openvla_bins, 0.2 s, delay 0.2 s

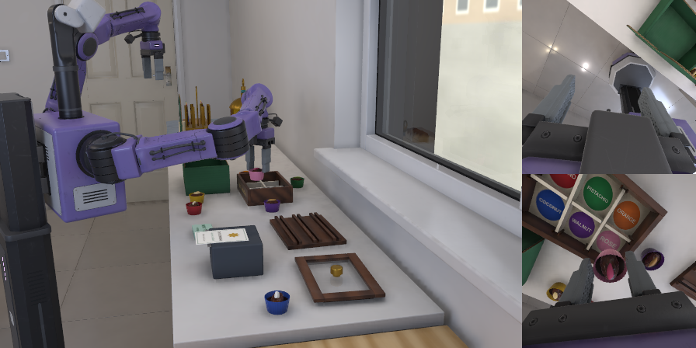R -9 -21 1655, 1 97 25, 83 13 -55, 47. L -388 -354 1939, 2 97 25, 56 20 -80, 94. Base. Camera 509, -2 -97 -25

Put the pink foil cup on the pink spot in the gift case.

128 128 128 128 128 128 120 128 128 128 128 128 128 255 128 128 128
